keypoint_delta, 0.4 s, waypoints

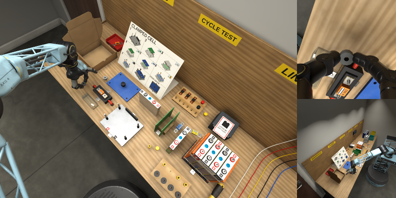R -365 852 534, 0 100 0, 34 0 94, 19, tips 0 -22 175, 30 104 172, 0 20 177, -30 103 172. Base. Camera 1712, 4 89 45, 100 -4 0

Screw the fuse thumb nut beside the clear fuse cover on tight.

R563483486505499512496499486t500514495i500493504m500480492r500491504 B500500500
